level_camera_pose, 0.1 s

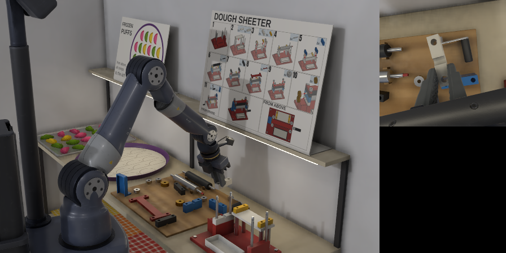R 107 763 1724, 26 93 27, 71 0 -70, 17. Base. Camera 1669, 0 31 95, 100 0 0
R527691681526593527571500430017 B500500500

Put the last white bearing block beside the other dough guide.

R530682668527593525569499428009
